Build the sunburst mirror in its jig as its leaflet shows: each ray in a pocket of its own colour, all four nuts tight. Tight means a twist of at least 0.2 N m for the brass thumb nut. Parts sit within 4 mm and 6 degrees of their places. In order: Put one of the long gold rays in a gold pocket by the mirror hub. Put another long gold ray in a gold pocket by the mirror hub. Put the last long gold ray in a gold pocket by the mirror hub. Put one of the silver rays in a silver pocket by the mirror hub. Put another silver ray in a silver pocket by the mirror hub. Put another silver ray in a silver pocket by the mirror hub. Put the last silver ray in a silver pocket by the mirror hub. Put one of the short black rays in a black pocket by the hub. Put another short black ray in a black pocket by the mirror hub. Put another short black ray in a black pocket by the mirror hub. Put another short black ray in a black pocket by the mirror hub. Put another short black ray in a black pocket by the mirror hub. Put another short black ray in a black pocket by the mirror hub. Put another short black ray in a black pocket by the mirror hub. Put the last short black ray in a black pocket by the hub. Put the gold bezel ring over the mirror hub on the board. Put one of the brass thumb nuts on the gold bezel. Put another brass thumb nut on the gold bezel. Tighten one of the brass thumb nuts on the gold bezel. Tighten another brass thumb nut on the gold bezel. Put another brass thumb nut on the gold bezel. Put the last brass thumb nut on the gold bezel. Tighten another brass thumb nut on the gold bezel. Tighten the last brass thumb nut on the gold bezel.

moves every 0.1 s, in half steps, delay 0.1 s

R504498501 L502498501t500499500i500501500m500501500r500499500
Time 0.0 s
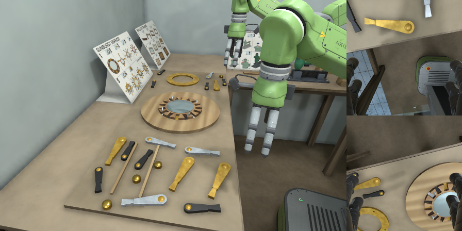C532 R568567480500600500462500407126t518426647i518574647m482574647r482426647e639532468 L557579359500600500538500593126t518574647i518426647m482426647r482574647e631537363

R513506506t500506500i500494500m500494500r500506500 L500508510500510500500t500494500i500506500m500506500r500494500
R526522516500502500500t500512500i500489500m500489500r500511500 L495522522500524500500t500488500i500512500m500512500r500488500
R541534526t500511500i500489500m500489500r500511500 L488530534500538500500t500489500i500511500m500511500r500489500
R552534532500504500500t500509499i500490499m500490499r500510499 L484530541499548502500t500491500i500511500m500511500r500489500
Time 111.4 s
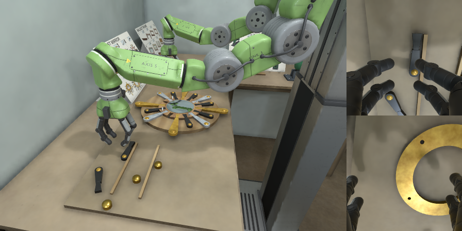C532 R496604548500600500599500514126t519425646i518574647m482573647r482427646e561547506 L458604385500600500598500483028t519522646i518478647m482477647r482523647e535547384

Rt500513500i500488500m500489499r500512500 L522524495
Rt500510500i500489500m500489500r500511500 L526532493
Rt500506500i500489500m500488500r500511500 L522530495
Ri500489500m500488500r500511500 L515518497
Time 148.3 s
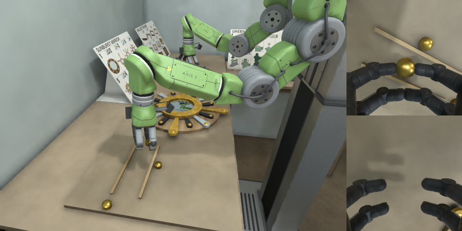C532 R522602543500600500552500415043t519470631i518530630m482530631r482470630e580556496 L480604380493600497537500407018t518518631i518484631m482493627r482507627e560558384

L562500620503410500500t500498499i500504498m500496502r500504502
L565500617503410500500
L569502615503410500500r500501500
L572502615503410500500t500495498i500506497m500501499r500499499
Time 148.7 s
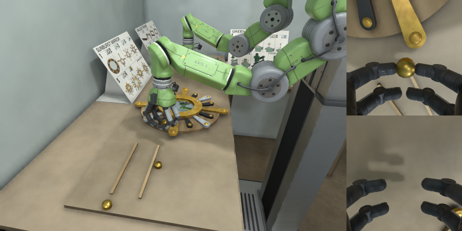C532 R522602543500600500552500415043t519470631i518530630m482530631r482470630e580556496 L493604405496600493585500448020t518519631i518484631m482489629r482511629e569555388

L574500612504410498500t500494497i500508496m500503498r500497498
L577500612504412498500t500493497i500509496m500504498r500496498
L579500608501412498500i500510495m500504498r500496498
L581500607501410498500
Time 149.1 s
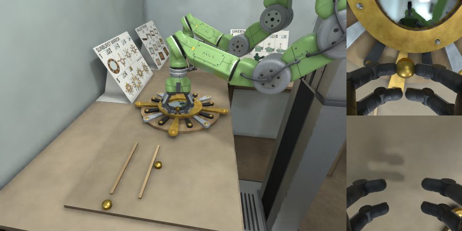C532 R522602543500600500552500415043t519470631i518530630m482530631r482470630e580556496 L508604428500600493600501509019t518519631i518484631m482491628r482509628e572550390

L582500605503408500500t500495498i500509496m500501500r500499500e498484522
L583500601503412500500i500508496m500499500r500501500
L575500589504424498500t500496498i500507497m500499501r500501501
L563502572504436498500i500506497m500498501r500502501
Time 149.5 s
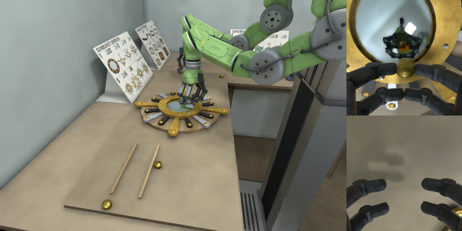C532 R522602543500600500552500415043t519470631i518530630m482530631r482470630e580556496 L525604450504600494574502567019t518519631i518484631m482493627r482507627e572546394

L545508549501454498500t500497498m500498501r500502501
L529512528501472498500i500505498m500498501r500502501
L514508511
L506502502503496500500i500506497
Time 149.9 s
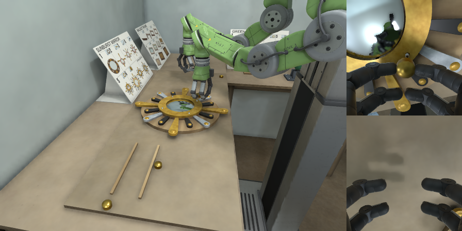C532 R522602543500600500552500415043t519470631i518530630m482530631r482470630e580556496 L534606461506600496547501588019t518519631i518484631m482491628r482509628e571544398

Lt500495498i500507497m500501500r500499500
Lm500502499r500498499
Lt501494497i500508496
Lt501495497
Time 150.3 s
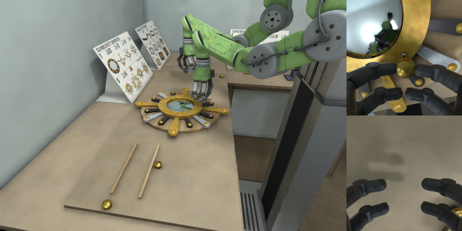C532 R522602543500600500552500415043t519470631i518530630m482530631r482470630e580556496 L535606462506600497545500589019t518519631i518484631m482491628r482509628e572544398

L503500497t500496498i500507497
L501500496
Lm500499500r500501500
hold
